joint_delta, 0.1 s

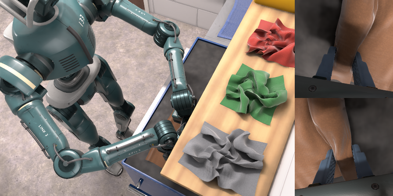R joints 71 25 -76 77 62 -83 -39, 577 -125 408, 22 -1 -97, 98 0 22, 30. L joints 70 5 -74 64 55 -86 -34, 575 1 410, 23 1 -97, -97 0 -23, 29. Torso joints 498. Base. Camera 736 -403 1417, -34 39 -86, 86 49 -12

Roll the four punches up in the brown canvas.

R500499500499500500499500 L500499500497501500498499 B500500500
